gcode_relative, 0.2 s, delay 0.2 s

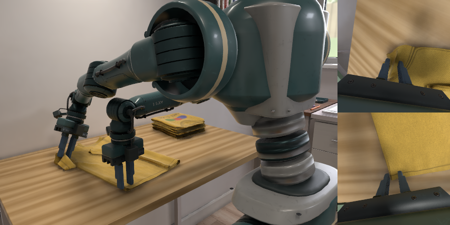R 297 214 823, 0 1 -100, 13 -99 -1, 23. L 609 271 831, -12 44 -89, 25 -85 -46, 23. Base. Camera -305 561 1186, 74 -63 -23, -65 -76 -2

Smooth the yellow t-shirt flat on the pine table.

T2 G91 G1 X0.2 Y-0.1 Z4.8 A-0.2 B-0.2 C0.0 S26.4
